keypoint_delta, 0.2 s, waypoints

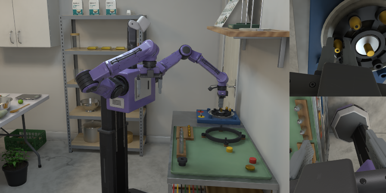R 23 346 1432, 0 100 0, -100 0 -9, 94. L 566 621 2103, 0 100 0, -12 0 -99, 16. Base. Camera 705, 0 25 97, 100 0 0

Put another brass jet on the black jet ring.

R499501499501499501501500499 L501506500500500515496500485 B500500499
